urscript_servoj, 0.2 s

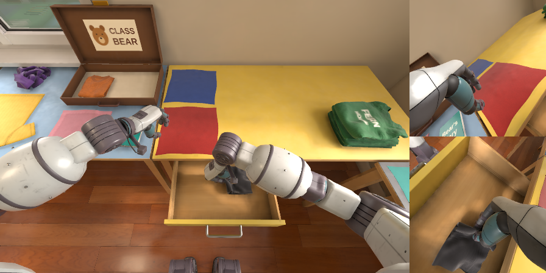R joints 49 36 -62 116 40 -90 -25, 438 -91 663, 0 -52 -85, 1 85 -52, 0, tips 21 45 152, 31 63 155, 7 64 153. L joints 38 58 -38 131 22 -51 40, 586 178 843, 24 -11 -96, -88 39 -26, 30, tips 21 -33 153, 30 -83 155, 6 -83 154. Torso joints 466. Base. Head 0 58. Camera 193 0 1410, 53 0 -85, 0 -100 0
servoj([0.8533, 0.6198, -1.0784, 2.0272, 0.6980, -1.5650, -0.4370]) # right
rq_move(255) # right
set_thumb([0.021, 0.045, 0.152]) # right
set_index([0.031, 0.063, 0.155]) # right
set_middle([0.007, 0.064, 0.153]) # right
servoj([0.6577, 1.0122, -0.6648, 2.2825, 0.3877, -0.8863, 0.6935]) # left
rq_move(191) # left
set_thumb([0.021, -0.033, 0.153]) # left
set_index([0.030, -0.083, 0.155]) # left
set_middle([0.006, -0.083, 0.154]) # left
set_torso([0.466])
set_base([0.000, 0.000, 0.0000])
set_head([0.0015, 1.0120])

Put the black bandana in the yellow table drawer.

servoj([0.8415, 0.6271, -1.0635, 2.0283, 0.7169, -1.5246, -0.4508]) # right
rq_move(192) # right
set_thumb([0.022, 0.031, 0.153]) # right
set_index([0.031, 0.084, 0.155]) # right
set_middle([0.005, 0.085, 0.155]) # right
servoj([0.6587, 1.0117, -0.6653, 2.2809, 0.3889, -0.8860, 0.6926]) # left
set_middle([0.006, -0.084, 0.154]) # left
set_base([0.000, 0.000, 0.0001])
